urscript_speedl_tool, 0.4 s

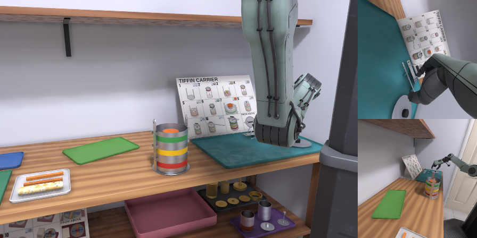R 415 332 1149, 30 85 43, -66 -14 74, 36, tips 20 18 148, 19 93 150, 8 53 89, -13 48 79. Base. Camera 433, 0 26 97, 100 -1 0

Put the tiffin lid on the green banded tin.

speedl(in_tool([-0.125, -0.101, 0.136, 0.26, -0.05, -0.09]), a=5)
rq_move(176)
set_thumb([0.000, 0.000, 0.000])
set_index([0.000, 0.000, 0.000])
set_middle([0.000, 0.000, 0.000])
set_ring([0.000, 0.000, 0.000])
set_base([0.000, 0.000, 0.000])
